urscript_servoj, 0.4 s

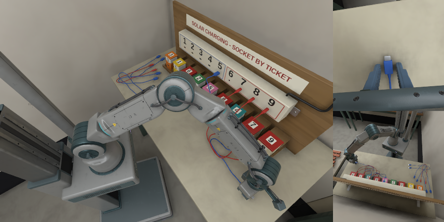R joints 4 57 -38 85 38 48 22, 591 -288 14, 2 -8 -100, -96 -26 0, 31. Torso joints 494. Base. Camera 314 -368 784, 7 60 -80, 96 -25 -10
servoj([0.0680, 0.9912, -0.6550, 1.4795, 0.6579, 0.8330, 0.3910])
rq_move(184)
set_torso([0.494])
set_base([0.000, 0.000, 0.0000])

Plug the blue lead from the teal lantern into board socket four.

servoj([0.0674, 0.9879, -0.6533, 1.4822, 0.6555, 0.8318, 0.3839])
rq_move(255)
set_base([0.000, 0.000, -0.0002])
